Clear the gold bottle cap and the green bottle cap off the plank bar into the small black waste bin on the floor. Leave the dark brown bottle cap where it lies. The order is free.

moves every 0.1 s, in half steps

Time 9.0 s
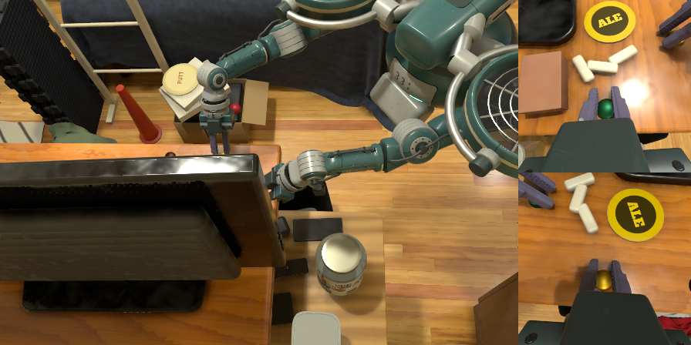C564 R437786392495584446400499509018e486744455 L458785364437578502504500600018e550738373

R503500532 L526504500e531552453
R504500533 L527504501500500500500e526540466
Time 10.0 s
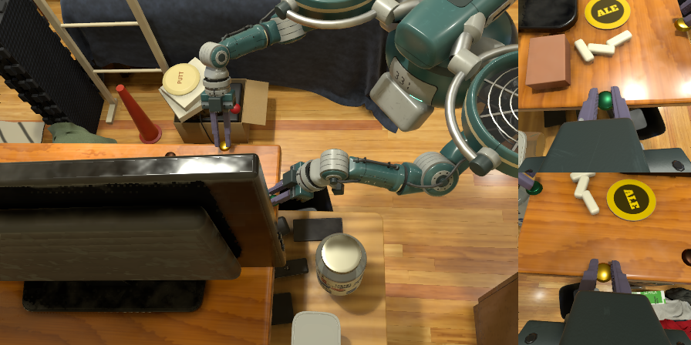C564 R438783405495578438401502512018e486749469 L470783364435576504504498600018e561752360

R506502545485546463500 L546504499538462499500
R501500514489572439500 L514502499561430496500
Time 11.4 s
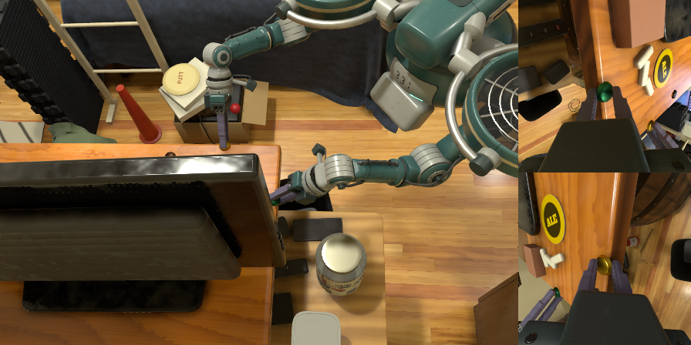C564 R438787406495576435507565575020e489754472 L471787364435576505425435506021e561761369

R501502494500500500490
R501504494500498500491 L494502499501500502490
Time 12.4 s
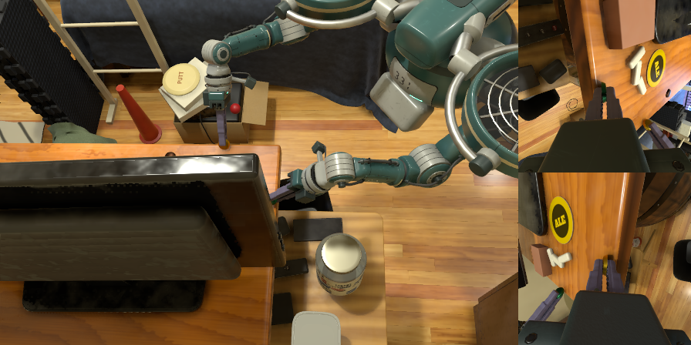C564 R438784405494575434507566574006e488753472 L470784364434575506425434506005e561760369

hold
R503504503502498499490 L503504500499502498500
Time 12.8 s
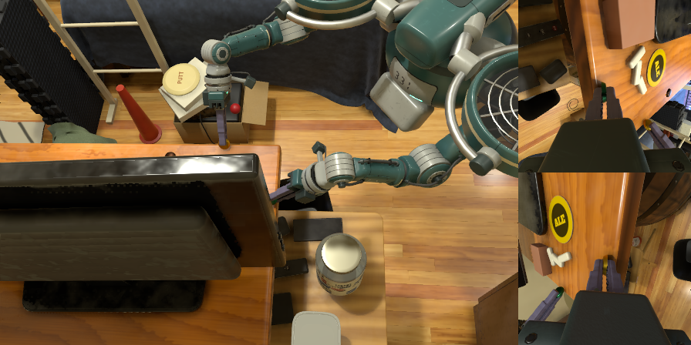C564 R438784405495575434507566575005e488753472 L470784364434575506425434507005e561760369

R517504543508498504500 L538502518494506499500
R534508581512496505500 L576502536490512503500e552560491
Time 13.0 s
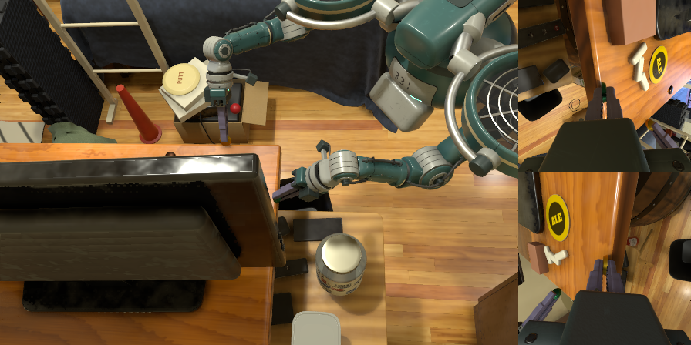C564 R440784410493577436505564577005e489753474 L475784366434575505426434510005e562762369

R550530598519494507500e529506601 L589524554485520504500
R554552587522490511500e536504597 L581548560481528505500
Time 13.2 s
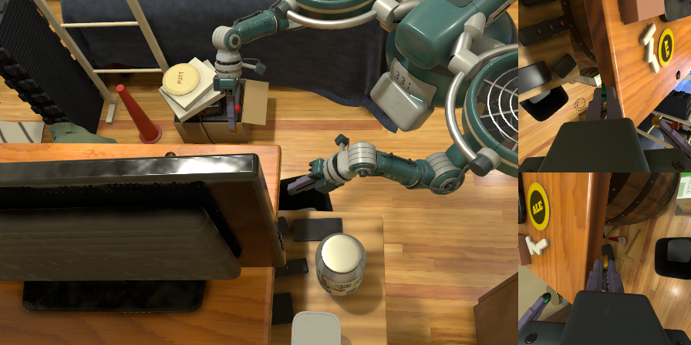C564 R445787420492581442502559581005e492755485 L484786372433574506428433519005e570770368

R554576572525488511500 L562566565479530507500
R554592559525490511500 L549578571478530508500
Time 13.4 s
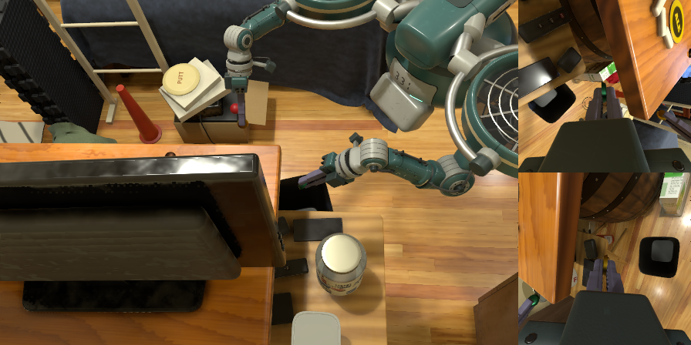C564 R451796427491585448496551586005e495755493 L490794378431572507433433531005e577777369

R544602541523492509500 L533582571479528507500
R536608528522492511500 L522586570479528507500
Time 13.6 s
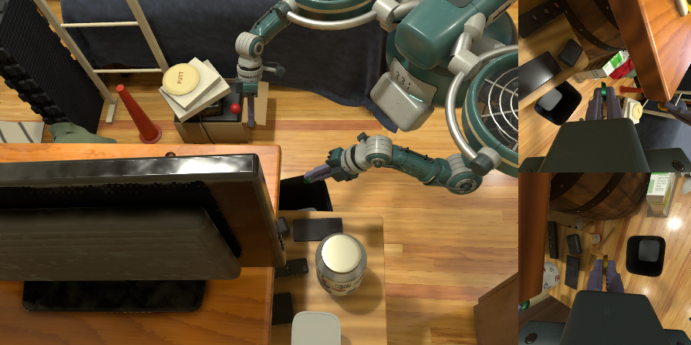C564 R455807431489589455492544589005e499756498 L493802386430571509438434543005e584781372

R532612517522492511500 L518588568479528507500
R530614514522492511500 L518590568481528508500
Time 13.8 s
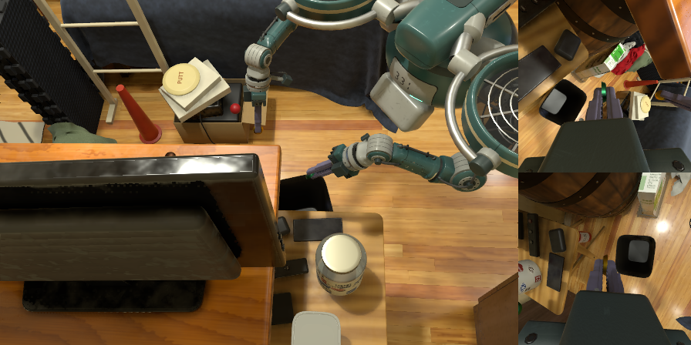C564 R458818433487591462488537592005e501759498 L494811393430570510444437554005e588784374

R530614514520492509500 L515592568481528508500
R530612514519494510500 L511590566481526508500
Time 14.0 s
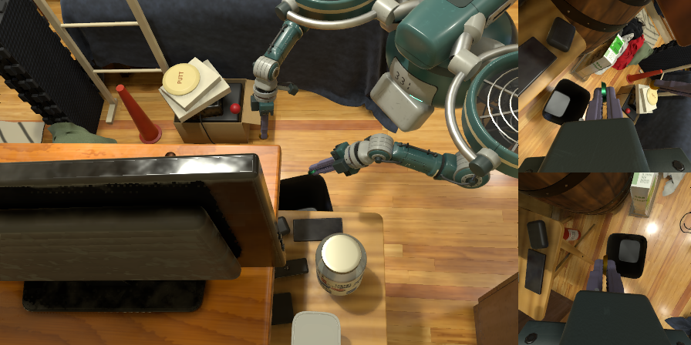C564 R461830434485594468484530594005e503763497 L496821400429569512452439563005e591785377

R528610515520494512500 L507592565479528507500
R530612514520492512500 L505594563478528508500
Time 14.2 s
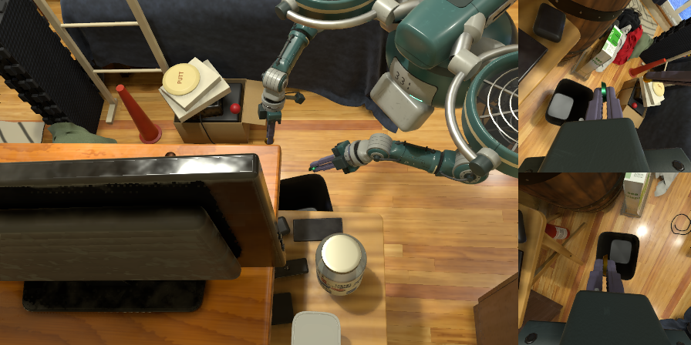C564 R464842436482595474481522596005e506768495 L496831406428568514460443572005e592786380

R529610513520492509500 L502594558478528508500
R529610513520494509500 L499594558481528508500
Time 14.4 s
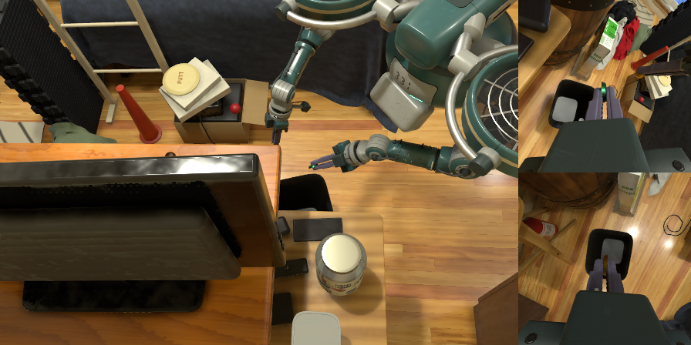C564 R467854437480596481478515596005e509773491 L496841413427567516469448580005e591787384

R524596514519494510500 L498586551482524507500
R522584511516494510500 L499576543484520506500
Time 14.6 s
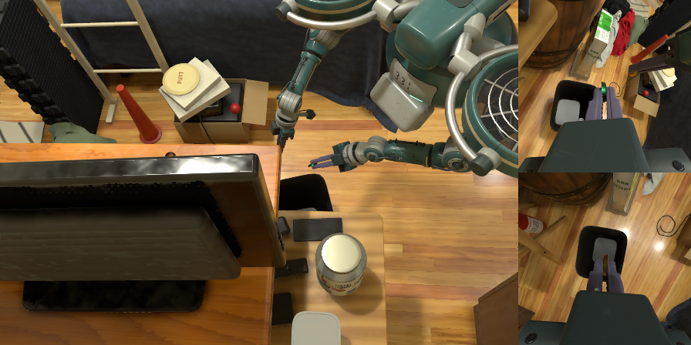C564 R470863438477596486475508596005e512777486 L496849418427566518478452585005e588786388

R519572510514496507500 L498564538485518504500
R512546505508498504500 L499540524491512502500
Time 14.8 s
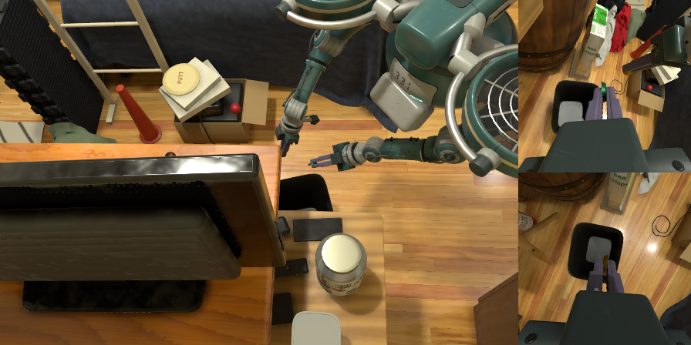C564 R472871439475596490474503596005e514780481 L496855422427566519484456588005e584784394

L500514510
hold
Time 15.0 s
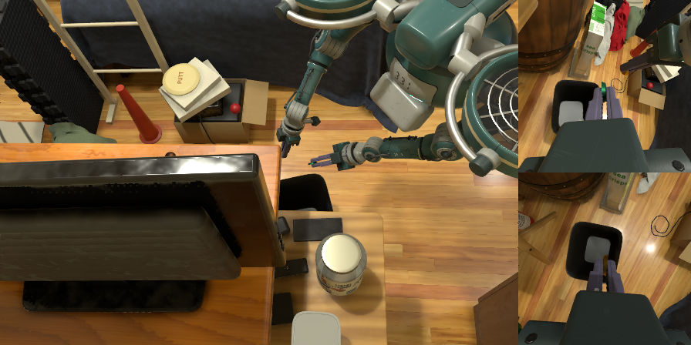C564 R472871439474596490473502596005e515781480 L496856422427566520485457589005e582784396

hold
hold
R500502500
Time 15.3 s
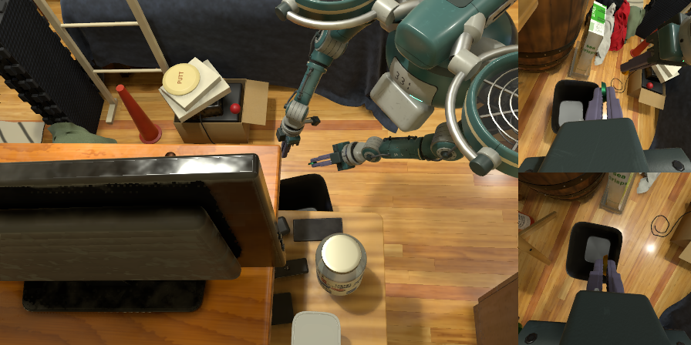C564 R472871439474596490474502596005e515781480 L496856422427566520484457589005e582784396

R500508500 L499506498e496504495
R500516500e499514498 L500516500e496512495
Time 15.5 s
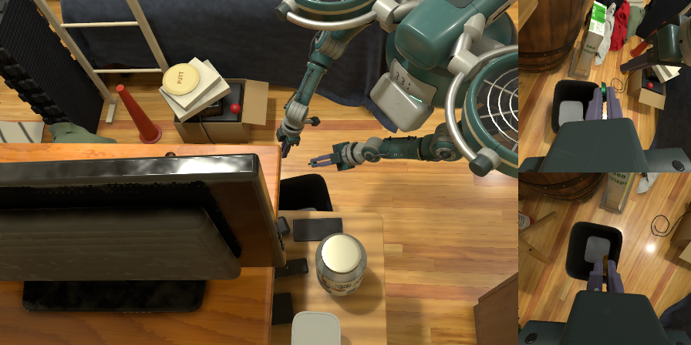C564 R472872439474596491474502596005e515781480 L496857422427566519484457589005e582784395

R500524500e498522501 L502524499e499524496
R500530500e498530501 L502530499e502532499
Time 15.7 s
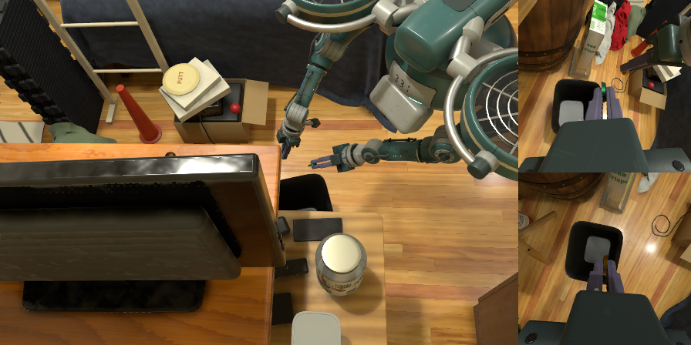C564 R472875439474596490473503596005e515783480 L496860422427566519484457589005e582786395

R500538500e500538500 L500538500e500538500
R500544500e502544499 L498546501e497540505
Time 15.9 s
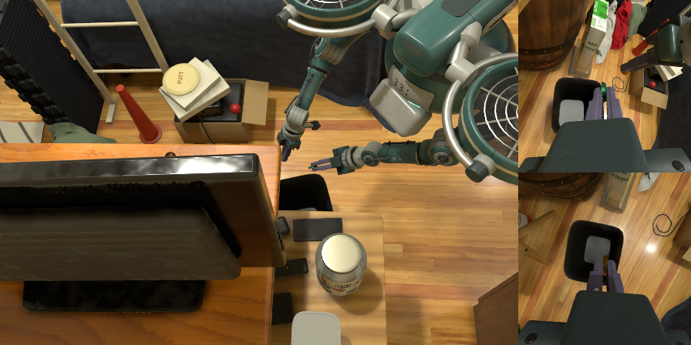C564 R472879439474596490474503596005e515787480 L496864422427566520484457589005e582790395

R500552500e501548494 L498554501e492540509
R500556500e501548492 L500556500e489540512
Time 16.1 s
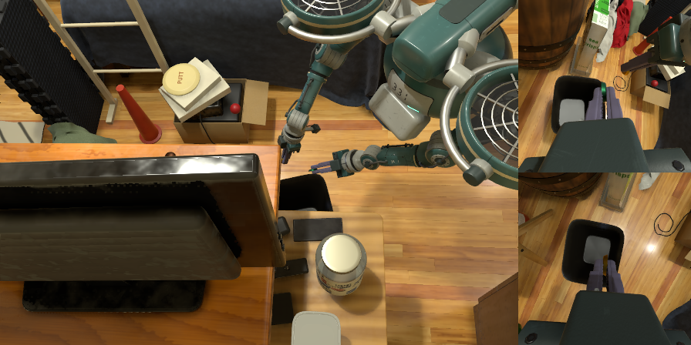C564 R472885439474596491474502596005e515792479 L496870422427566520484457589005e581794396

R500550500e502546496 L500548500e495542504
R500546500e502544499 L500546500e497542503
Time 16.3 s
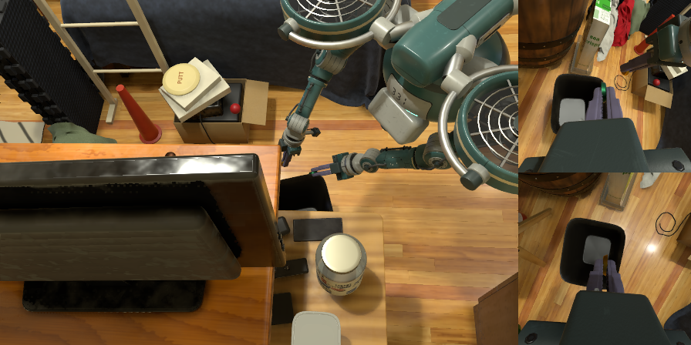C564 R472890439474596490474503596005e515797478 L496875422427566519484457589005e580798397

R500544500e500544500 L500544500e498542501
R500540500e500542503 L500542500e502544499
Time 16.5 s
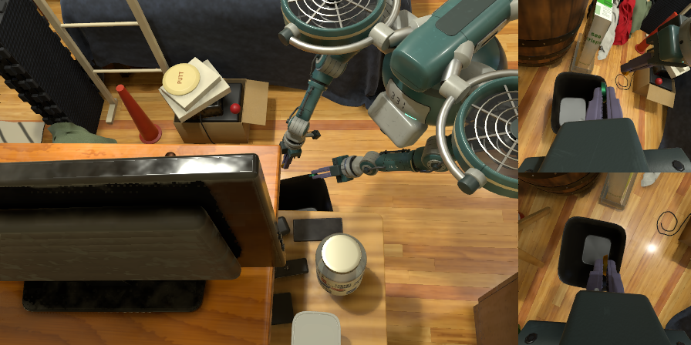C564 R472895439474596490474503596005e515801478 L496879422427566519484457589005e580802397

R500540500e500542503 L500542500e502546499
R500544500e500544500 L500546500e498544501
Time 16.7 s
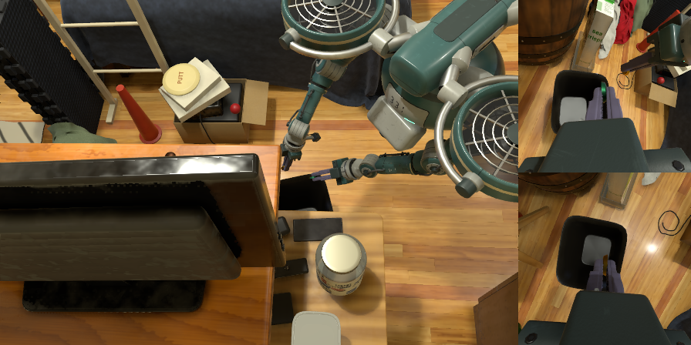C564 R472898439474596490474503596005e515806479 L496883422427566519484457589005e580807397

R500544500e500544500 L501544502e502546499
R500544500e500544500 L500544500e500544500
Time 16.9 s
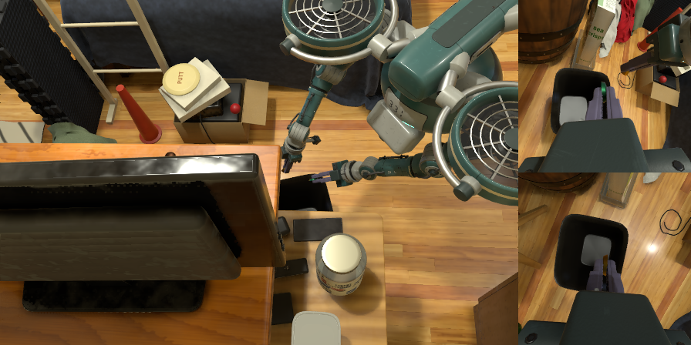C564 R472903439474596490474503596005e515810479 L496888422427566519484457589005e580812397

R500542500e500542500 L500542500e502544499
R500542500e500544500 L498542501e502544499
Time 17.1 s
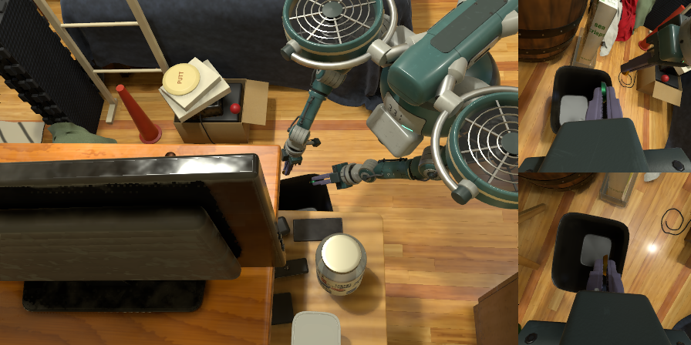C564 R472908439474596490474503596005e515815479 L496893422427566519484457589005e580816397

R500544500e500544500 L500544500e500544500
R500544500e500544500 L500544500e500544500
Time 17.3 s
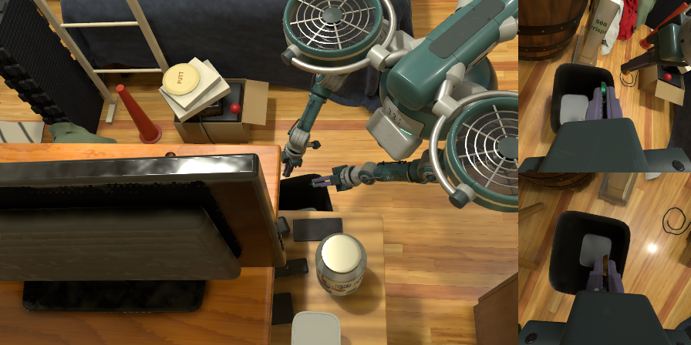C564 R472913439474596491474502596005e515819479 L496897422427566519484457589005e580821397

R500546500e500544497 L500546500e498542501
R500544500e500544500 L500544500e500544500
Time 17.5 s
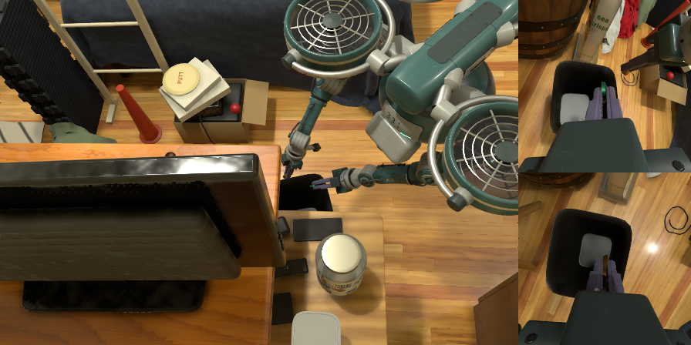C564 R472917439474596491474502596005e515824479 L496902422427566519484457589005e580825397

R500542500e500544503 L500542500e503546497
R500542500e498544501 L500544500e502546499
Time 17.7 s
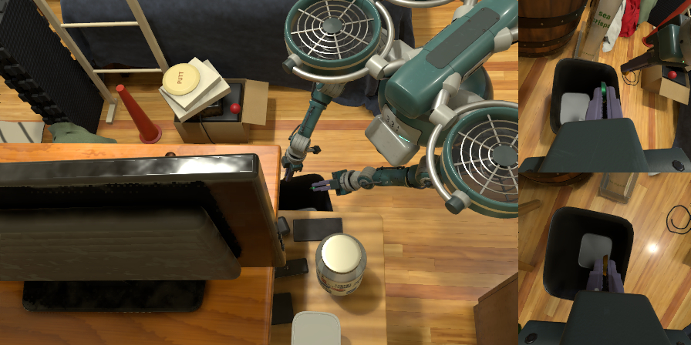C564 R472922439474596490474503596005e515828479 L496906422427566519484457589005e580830397

R500546500e500544500 L500546500e498544501
R500546500e500546497 L500546500e498544501
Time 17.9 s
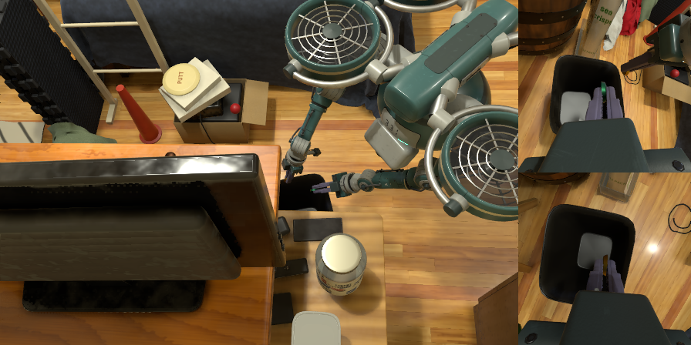C564 R472926439474596490474503596005e515833479 L496911422427566519484457589005e580835397

R500546500e502544499 L500544500e498544501
R500542500e500542503 L500542500e503544497
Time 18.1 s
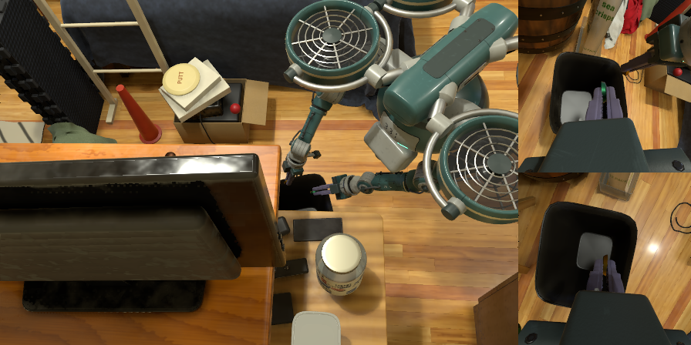C564 R472931439474596490474503596005e515838478 L496916422427566519484457589005e580839397

R500544500e500544500 L500544500e500544500
R500542500e500542500 L500542500e502544499
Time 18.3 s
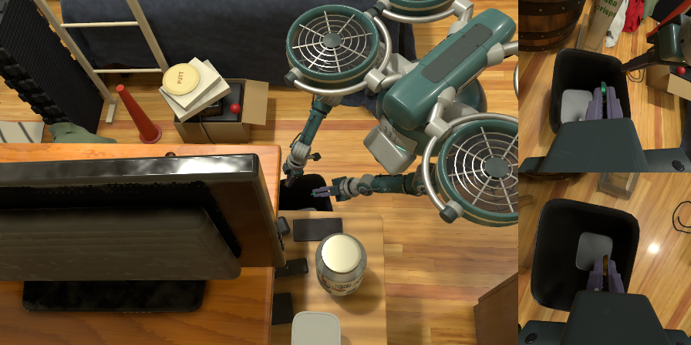C564 R472935439474596490474503596005e515842479 L496920422427566519484457589005e580844397

R500544500e500544500 L500542500e500542500
R500542500e500542500 L500544500e500542500
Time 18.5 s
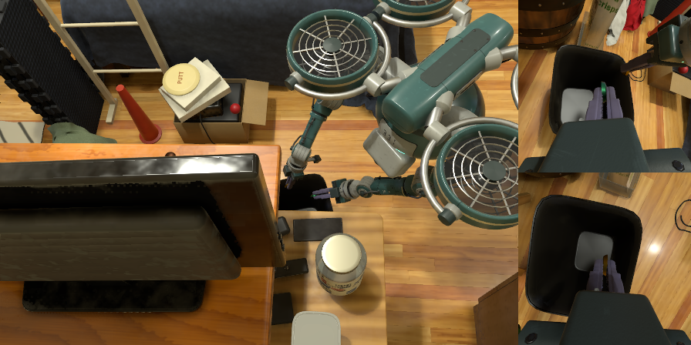C564 R472940439474596490474502596005e515847479 L496925422427566519484457589005e580848397

R500542500e500544500 L500544500e500542500
R500544500e500544500 L500544500e500544500
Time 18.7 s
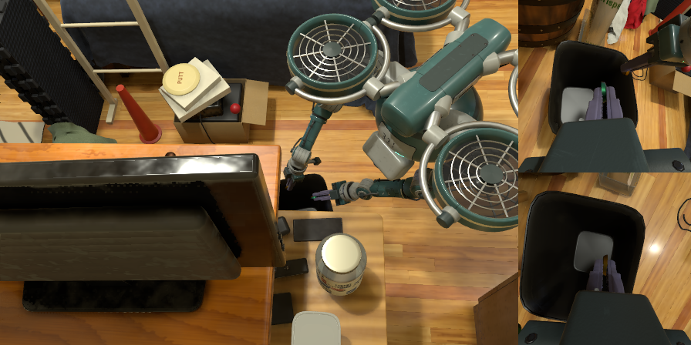C564 R472944439474596491474502596005e515851479 L496929422427566519484457589005e580853397

R500542500e500542500 L500542500e500544500
R500540500e500542503 L500540500e503546497
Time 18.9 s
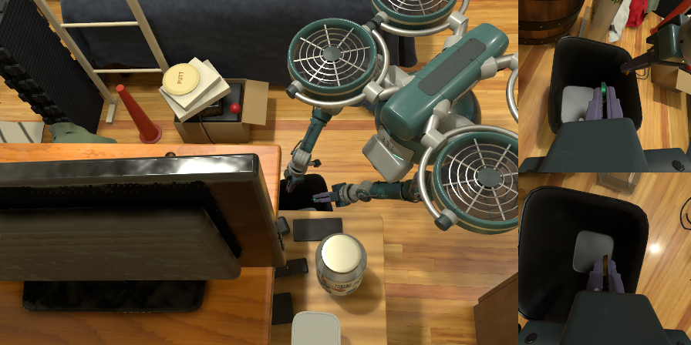C564 R472949439474596490474503596005e515856479 L496934422427566519484457589005e580857397

R500532500e499540508 L500534500e510548490
R500526500e498534510 L500526500e511544488
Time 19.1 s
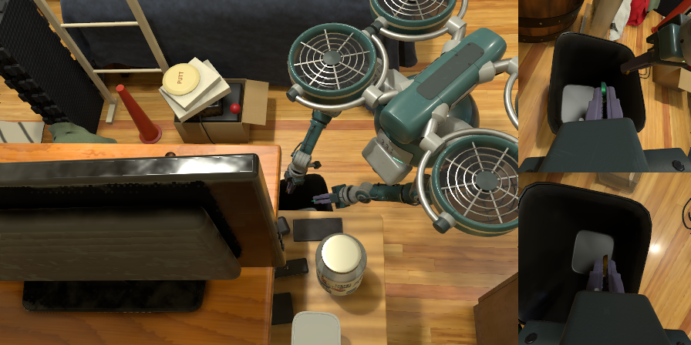C564 R472951439474596491474502596005e515860479 L496936422427566519484457589005e581862396

R500518500e499522506 L500516500e506528492
L500508500e502510499
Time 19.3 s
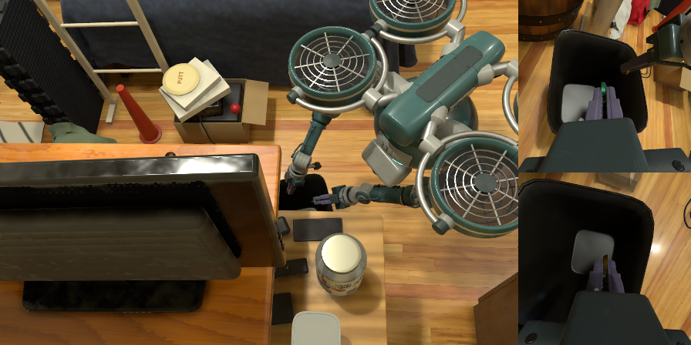C564 R472953439474596490474503596005e515862480 L496938422427566519484457589005e582865395

Le500502500
hold
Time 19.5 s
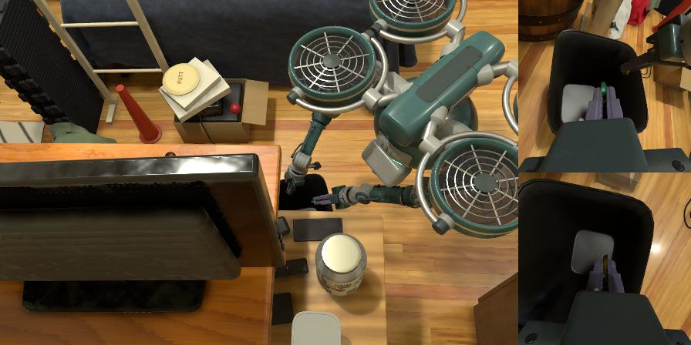C564 R472953439474596490474503596005e515863480 L496938422427566519484457589005e582866395

hold
R500502500500500500527 L500502500500500500527
hold
